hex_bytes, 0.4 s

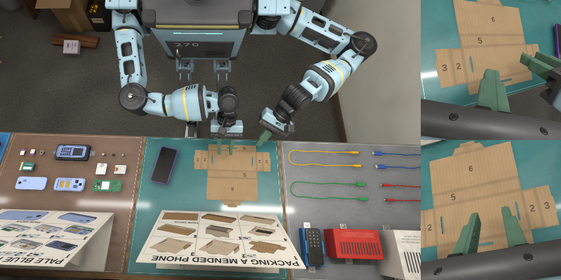R 54 854 305, -2 82 -57, -100 -1 2, 32. L 179 818 325, -47 76 -45, -87 -30 40, 0. Base. Camera 932, 0 93 38, 100 0 0

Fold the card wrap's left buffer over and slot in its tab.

800800800800800800B58736572827B367C86F4FF0800800800
